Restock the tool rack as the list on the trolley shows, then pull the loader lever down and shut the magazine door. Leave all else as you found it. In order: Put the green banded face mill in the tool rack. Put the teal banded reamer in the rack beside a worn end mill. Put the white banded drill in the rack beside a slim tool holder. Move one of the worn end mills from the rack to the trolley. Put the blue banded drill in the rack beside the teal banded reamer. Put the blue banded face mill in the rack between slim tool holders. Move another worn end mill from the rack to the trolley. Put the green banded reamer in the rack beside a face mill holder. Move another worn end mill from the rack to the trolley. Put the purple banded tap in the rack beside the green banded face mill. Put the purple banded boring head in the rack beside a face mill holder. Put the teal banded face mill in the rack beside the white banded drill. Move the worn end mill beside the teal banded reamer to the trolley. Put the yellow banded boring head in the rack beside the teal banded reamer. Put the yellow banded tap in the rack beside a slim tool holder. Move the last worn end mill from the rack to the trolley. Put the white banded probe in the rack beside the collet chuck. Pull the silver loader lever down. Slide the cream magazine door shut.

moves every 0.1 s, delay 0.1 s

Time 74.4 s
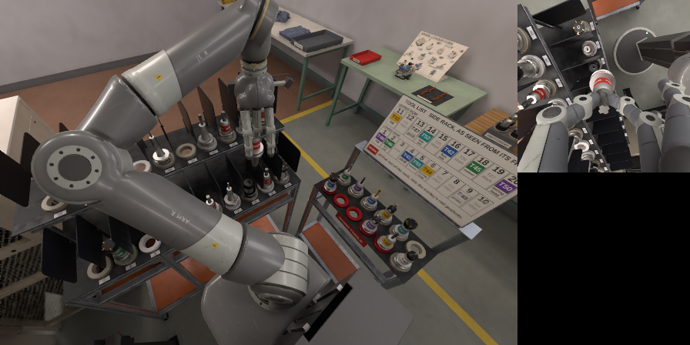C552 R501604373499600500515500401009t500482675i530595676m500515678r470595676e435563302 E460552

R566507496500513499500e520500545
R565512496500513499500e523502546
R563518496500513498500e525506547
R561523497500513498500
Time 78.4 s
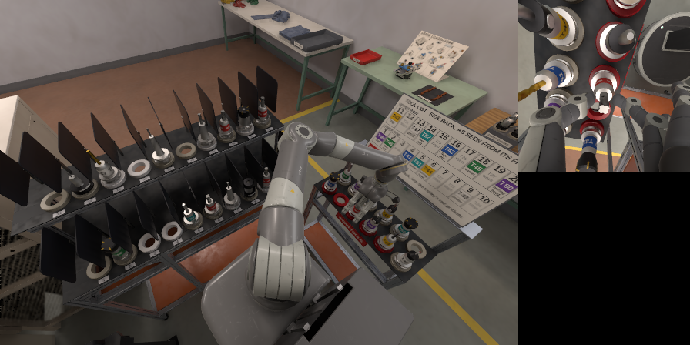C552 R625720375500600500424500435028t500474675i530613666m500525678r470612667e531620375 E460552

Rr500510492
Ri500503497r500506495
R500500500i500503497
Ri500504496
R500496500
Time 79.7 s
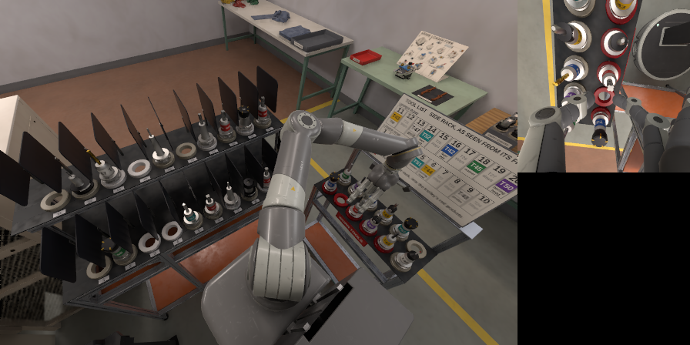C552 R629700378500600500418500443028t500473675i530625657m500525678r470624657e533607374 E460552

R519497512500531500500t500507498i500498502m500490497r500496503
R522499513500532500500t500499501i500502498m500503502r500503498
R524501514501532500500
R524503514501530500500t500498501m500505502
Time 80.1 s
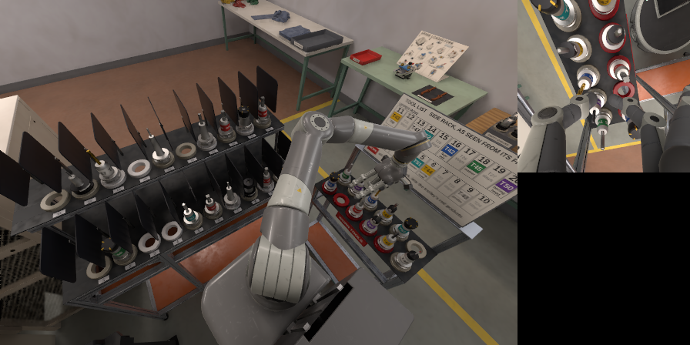C552 R637699383500600500401500485016t500478675i530623659m500518676r470622659e542607371 E460552

R521503513500527499500
R516502510500521499500i500503497
R511501507501515500500
R506500503501508500500
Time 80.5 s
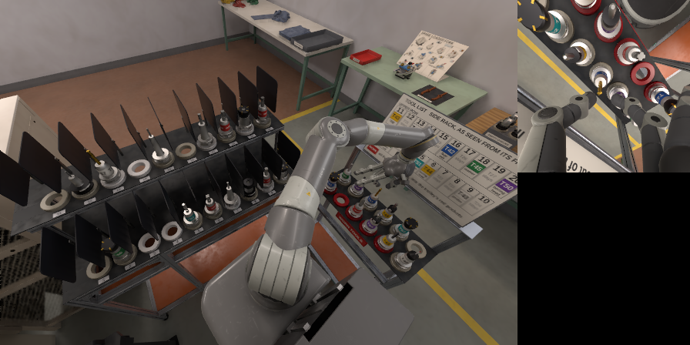C552 R646700389500600499403500526023t500476676i530623659m500522678r470625657e552609367 E460552

R503500500500503499500
hold
hold
hold
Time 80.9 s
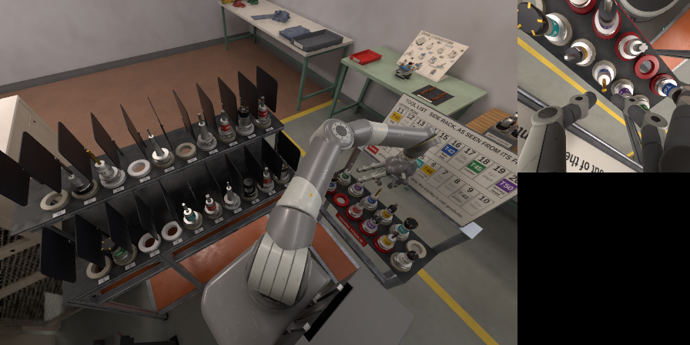C552 R648700389500600500406500533023t500476676i530623659m500522678r470625657e554609366 E460552

R500509500
R499520501
R499534500
R500541500t500504500i500502498m500496500e504528500
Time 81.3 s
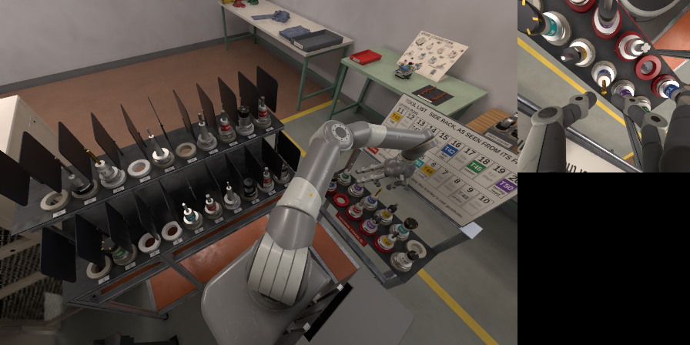C552 R648704390500600500406500533023t500476676i530623659m500522678r470625657e555612366 E460552

R500537500m500495500
R500525500501500500500t500504500m500495500
R500512500t500504500m500495500
Rt500504500m500495500
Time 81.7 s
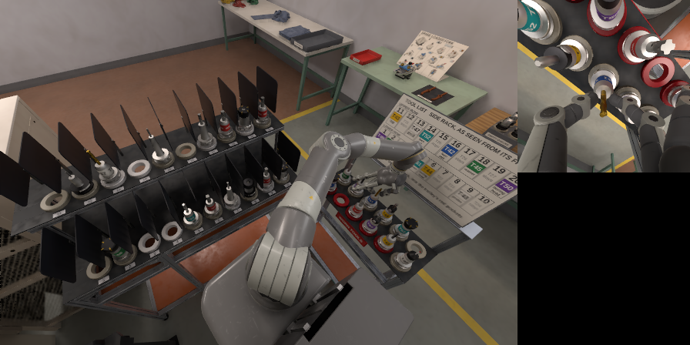C552 R648719390500600500406500533016t500479676i530622660m500518678r470625657e556622365 E460552

Rt500504500m500495500
Rt500504500m500495500
Rt500504500m500499499
Rt500504498m500492496
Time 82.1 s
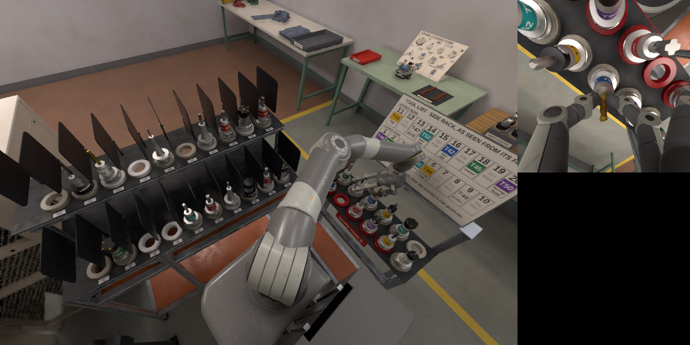C552 R648720390500600500406500533007t500483676i530622660m500514679r470625657e556622365 E460552

Rt500513494i500499500m500477489r500496503
Rt500522489i500496503m500465480r500493506
Rt500524488i500493506m500463478r500492507
Rt500524488i500494504r500492506
R500499499i500496503m500464479r500492506
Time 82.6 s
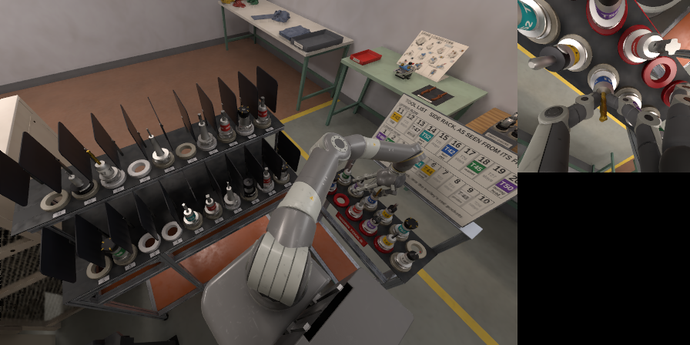C552 R648720390500600500406500533003t500485675i530614666m500511677r470619662e556622365 E460552

Ri500496503r500492506
Ri500494504r500492505
R500498498i500497502r500493505
Rr500497502
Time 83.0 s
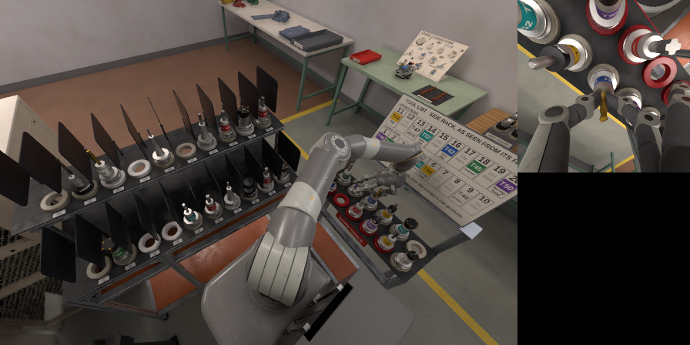C552 R648721390500600501406500533003t500485675i530609669m500512677r470610669e556622365 E460552

R500498499i500499500r500497502
Rr500501499
Ri500498501
R500497499i500495503
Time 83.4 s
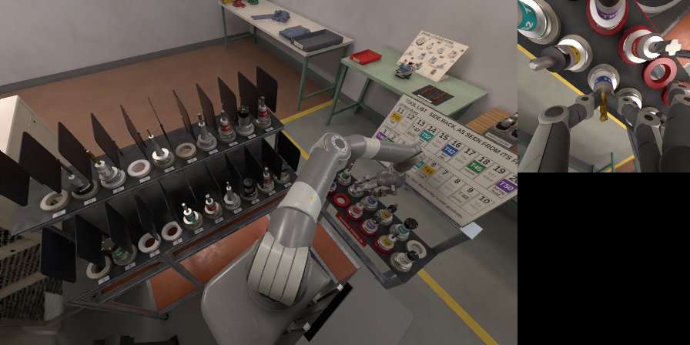C552 R648720389500600500406500533003t500485675i530606671m500512677r470603674e556622365 E460552

R500495499
R500490499
R500484500
R500474500
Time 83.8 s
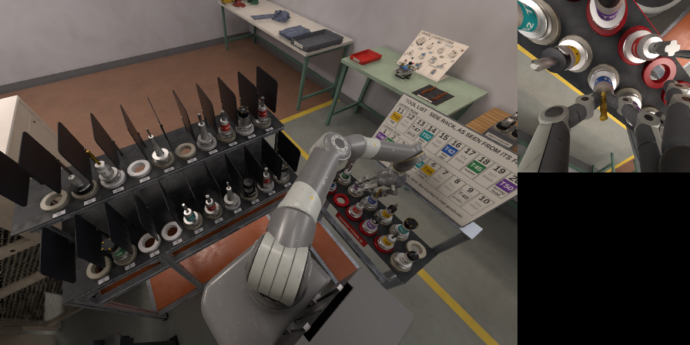C552 R648720389500600500406500533003t500485675i530602674m500512677r470603673e556622365 E460552

R499461499
R499456498t500520490i500499500m500470482
R500450499t500495502i500523483m500503503r500522483
R499449499t500502500i500522484m500496499r500521484
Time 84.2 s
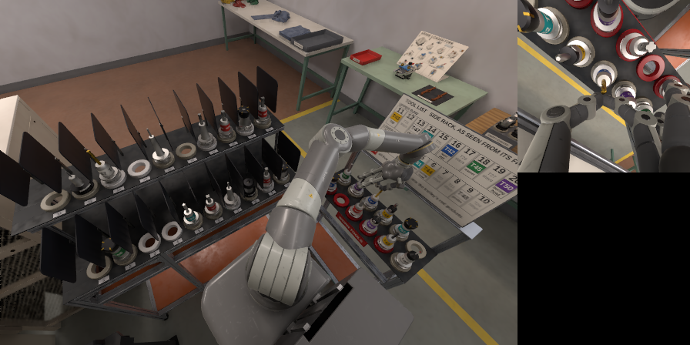C552 R648705390501600501406500533000t500489674i530601674m500505675r470603673e554612366 E460552

R499444501t500512494i500513491m500481490r500515489
R500440500t500503501i500508493m500500501r500510491e498470494
R500439500i500505496m500501502e500471493
R498445499
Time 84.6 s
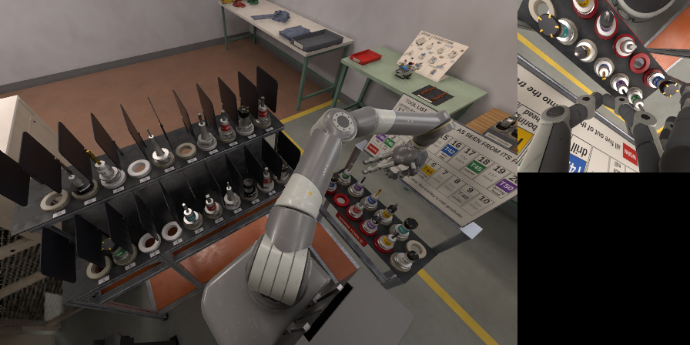C552 R648680389501600501406500533000t500488675i530620661m500506676r470620662e553598365 E460552

R496455497t500504499i500502499m500494498r500504496
R497476498i500493506r500499501
Rr500499501
Ri500493506r500499501
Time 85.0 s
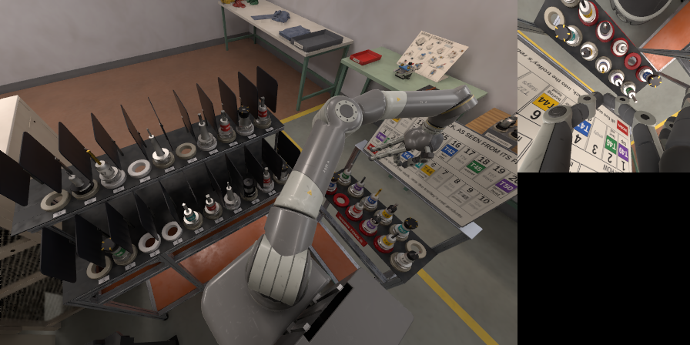C552 R647661389500600501406500533000t500488676i530624658m500507678r470619662e552588362 E460552

R500501500i500494505r500499501
Ri500495504
Ri500497502m500495498
R500505500t500500499i500501499m500499499r500501499
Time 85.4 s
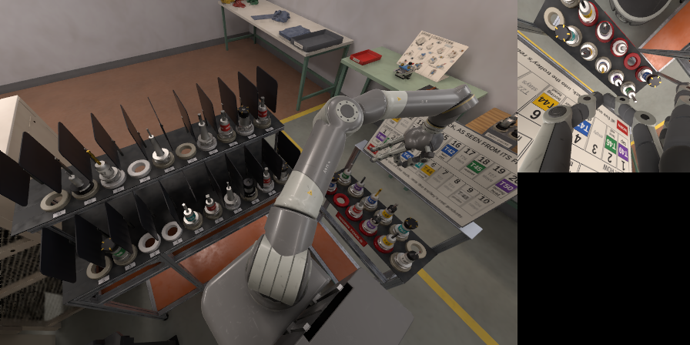C552 R647661389500600500406500533000t500488676i530615665m500507678r470617663e552589362 E460552

R501513500t500494499i500507495m500507499r500504496
R501524501t500488500i500510492m500514500r500506495
R501533501i500509493m500514500r500507494
R501544501t500492500
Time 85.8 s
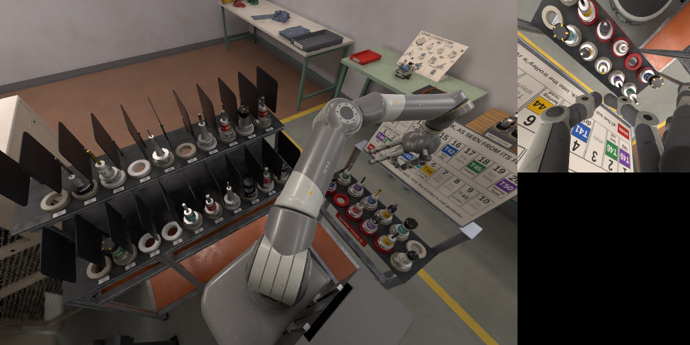C552 R647667389500600500406500533006t500483676i530620661m500513677r470620661e552591363 E460552

R501550501m500504500
R501549500i500502498
R500542500
R500530501
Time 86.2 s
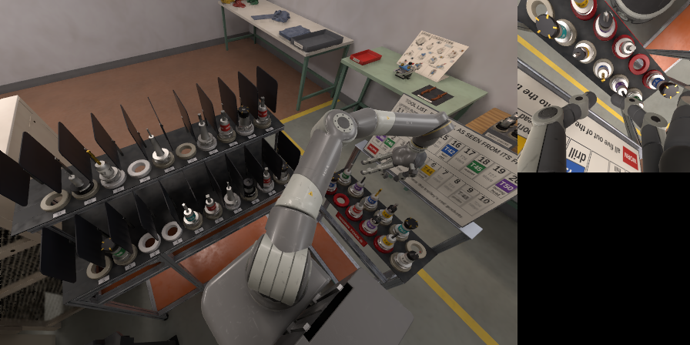C552 R648688389500600500406500533023t500476676i530623659m500522678r470624658e553602365 E460552

R500520501
R500510500
hold
hold
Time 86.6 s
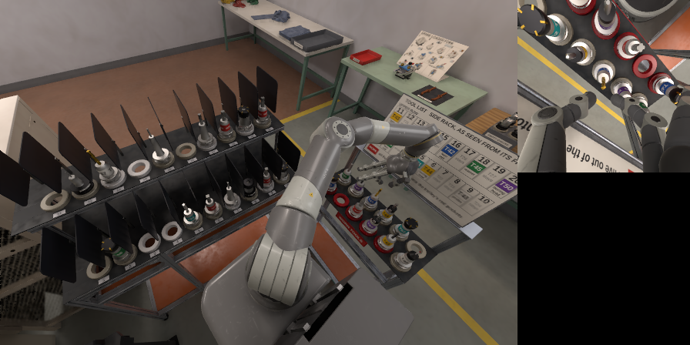C552 R648698389500600500406500533023t500476676i530623659m500522678r470624658e554608366 E460552

hold
hold
R500500501
hold
hold
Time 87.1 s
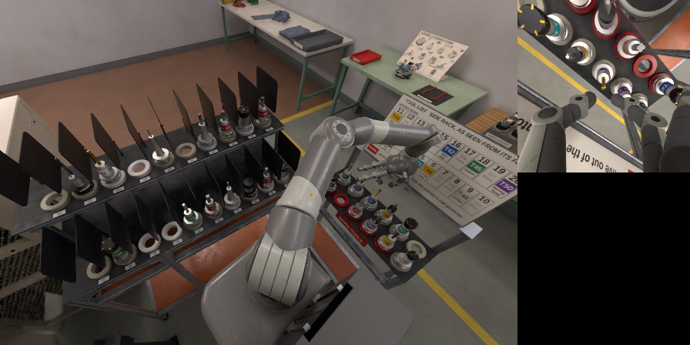C552 R648697390500600500406500533023t500476676i530623659m500522678r470624658e554608366 E460552

R500507500
R500515499
R500525499e502517501
R500532499e503522501
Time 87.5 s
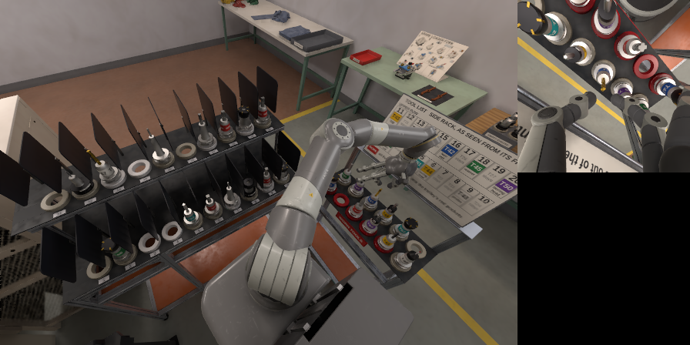C552 R648701390500600500406500533023t500476676i530623659m500522678r470624658e555609366 E460552

R500537499e502524500
R500535499t500504500i500502498m500496500
R500528499t500505500
R500517500m500496500
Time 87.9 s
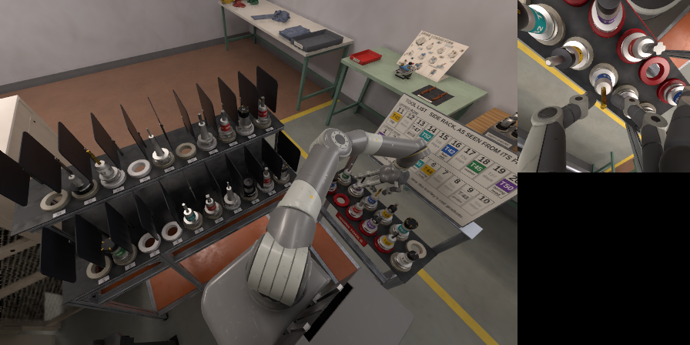C552 R648716389500600500406500533022t500476676i530623659m500521678r470624658e556619366 E460552

R500508500t500505500m500495500
Rt500505500
Rt500505500m500495500
Rt500505500m500495500
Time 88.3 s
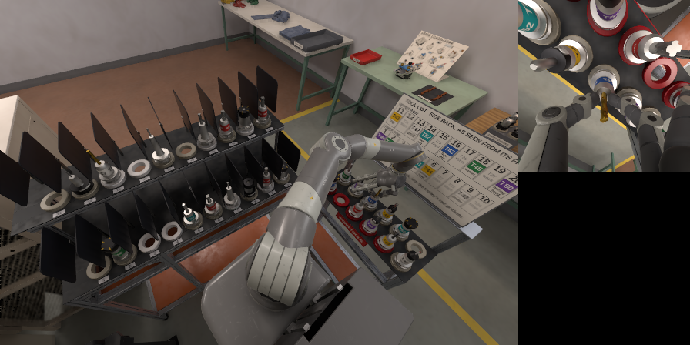C552 R648720389500600500406500533011t500482676i530622659m500516678r470624658e557622365 E460552

Rt500502500m500499500
Rt500508496i500501499m500486494r500499501
Rt500518491i500497502m500472485r500496504
Rt500525486i500494505m500462477r500492507
Rt500524487i500492506m500464478r500491507
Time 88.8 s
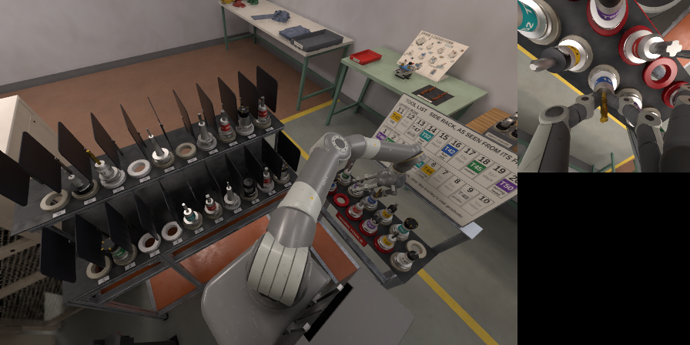C552 R648721389500600500406500533004t500486675i530618663m500513677r470621660e556622365 E460552

Ri500494504m500464479r500492506
Ri500496503r500492506
Ri500499501r500492505
R499498499r500493505
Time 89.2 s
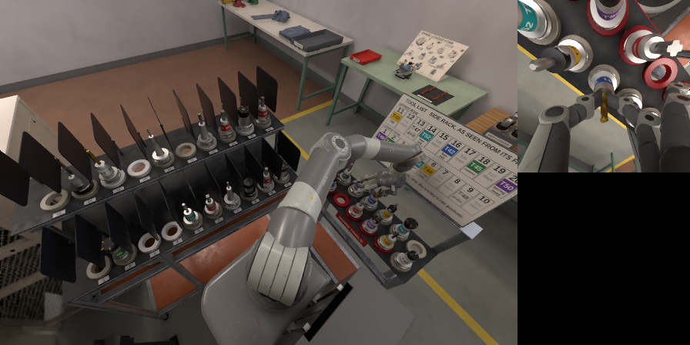C552 R648721389500600500406500533003t500486675i530607671m500512677r470612668e557622365 E460552

hold
Rr500496502
Ri500499500r500501499
hold
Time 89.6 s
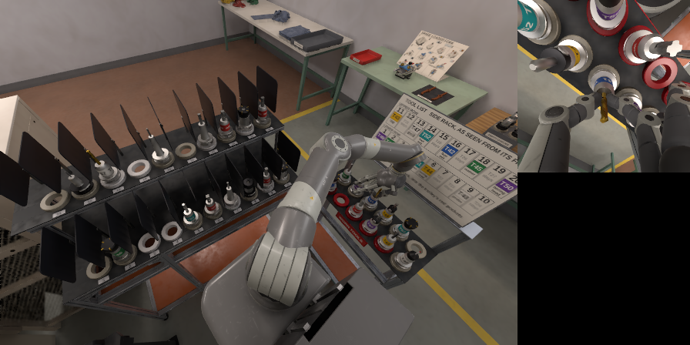C552 R648721389500600501406500533003t500486675i530608670m500512677r470604673e556622365 E460552

Ri500499500r500498501
R499497499i500495503
R499495499i500493504
R500490499r500497502
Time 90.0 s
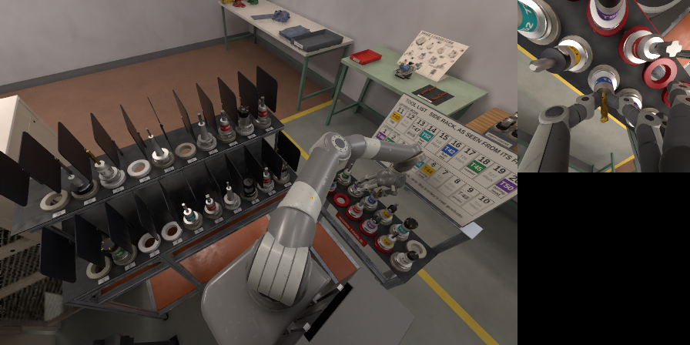C552 R648720389500600500406500533003t500486675i530605672m500512677r470603673e556622365 E460552

R500484500
R500474500
R500464500i500498501
R500449500r500501499
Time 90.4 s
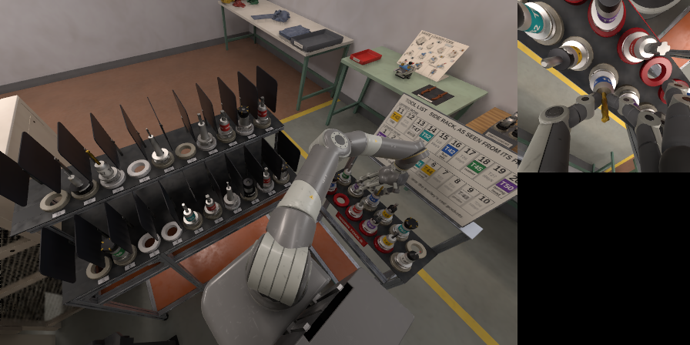C552 R648714389500600500406500533003t500486675i530600674m500512677r470601674e555619365 E460552

R500440499
R499436499
R499435499i500498500m500463478r500498501
R499434499e498469495
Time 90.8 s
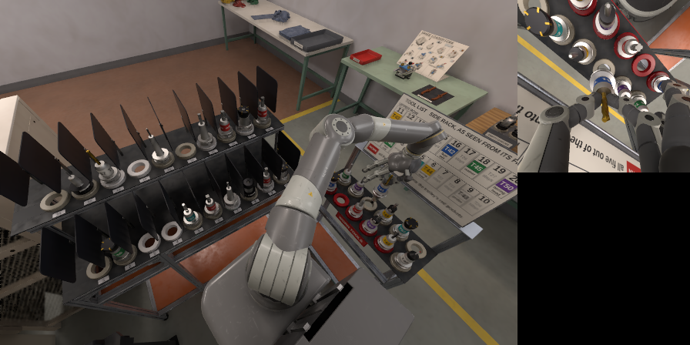C552 R648690389500600501406500533003t500486675i530599675m500512677r470602673e553605366 E460552

R499434499e499472494
R498440499i500498501r500498501e500472492
R496449497e498473492
R489461493499497500500e490476496
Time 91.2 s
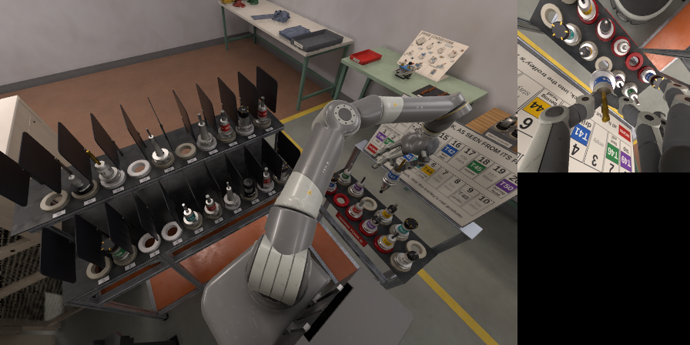C552 R647665389500600501406500533003t500486675i530596675m500512677r470600675e552592363 E460552

R479472488499493500500e478479502
R470482484500490500500e468481506
R463490479500488500500
R462495478499487501500
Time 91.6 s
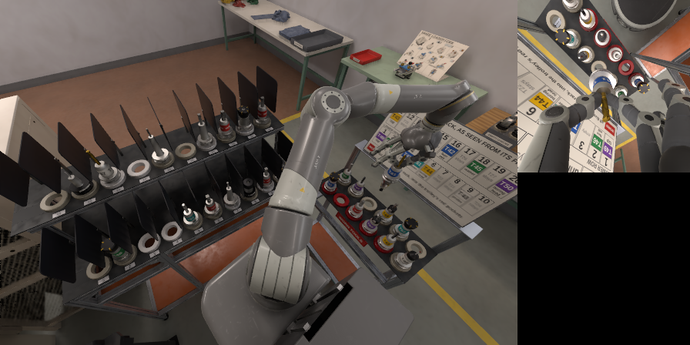C552 R638656383501600501402500522003t500486675i530595676m500512677r470599675e542583364 E460552

R465496481499488501500
R472496486499491500500
R480496490499494500500
R488496494499496500500
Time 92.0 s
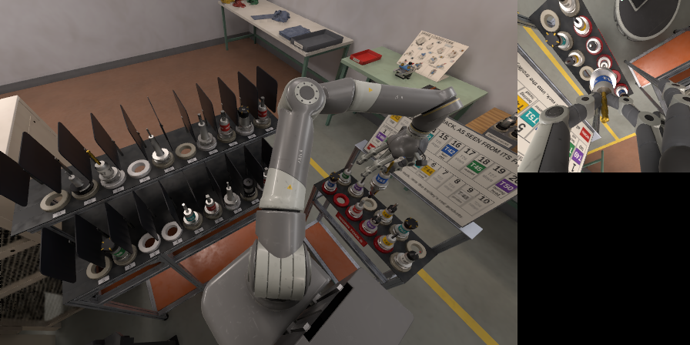C552 R624656376500600500400500506003t500486675i530595676m500512677r470599675e526579366 E460552

hold
hold
hold
hold
